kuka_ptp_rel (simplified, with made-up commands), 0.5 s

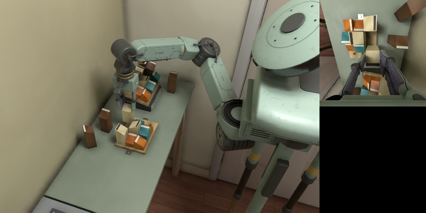R joints 66 106 -68 108 -67 104 -39, 649 -60 140, 1 0 -100, 100 -4 1, 36. Torso joints 550. Base. Camera 310 713 932, 19 -70 -69, -96 -28 2

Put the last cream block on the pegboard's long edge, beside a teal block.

PTP_REL {A1 0.47, A2 -1.09, A3 -0.92, A4 3.15, A5 -0.70, A6 -1.53, A7 1.94}
GRIP(27.1)
